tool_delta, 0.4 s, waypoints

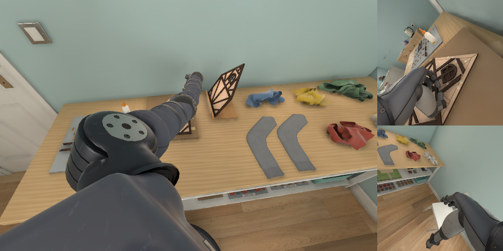R 505 245 -317, 0 100 0, 82 0 58, 96, tips 15 -12 123, 21 106 124, 4 106 125, -13 107 122, -28 104 102. L -66 635 634, 0 98 -19, 96 5 27, 5, tips 17 -33 106, 18 -62 108, 7 -44 74, -10 -40 66, -21 -39 59. Base. Head 55 50. Camera 653, 0 77 64, 100 0 0

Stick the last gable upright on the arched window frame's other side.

R500500500 L500500507500500500501t500500500i500501500m500500500r500500500l500500500 B500500500 E499500
